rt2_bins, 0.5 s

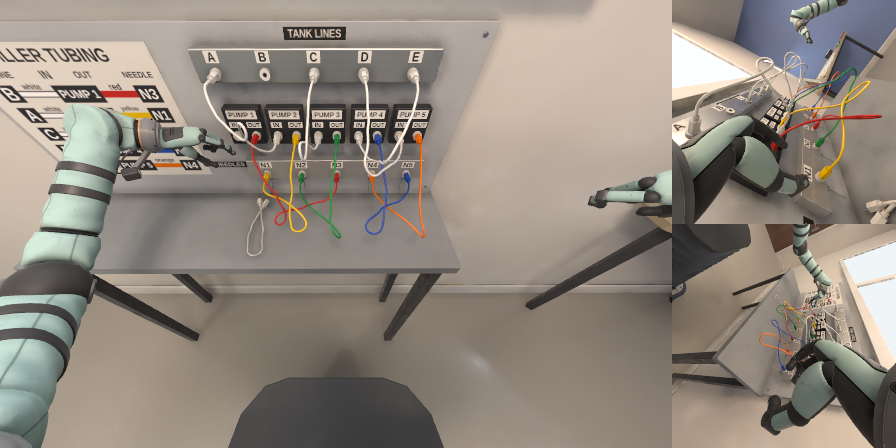R 363 -405 1132, 46 -12 -88, 26 97 1, 26, tips 13 13 91, 13 66 91, 5 37 62. L 596 268 1064, 34 -45 -82, -11 85 -51, 28, tips 14 -12 105, 13 -69 106, 6 -37 63. Base. Head 0 43. Camera 139 -1 1367, 64 0 -77, 0 -100 0

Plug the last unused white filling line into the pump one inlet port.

0 128 128 128 128 128 128 174 128 128 128 128 128 128 128 128 128 123 148 60 205 103 145 82 127 132 128 128 125 128 128 128 128 128 128 128 128 128
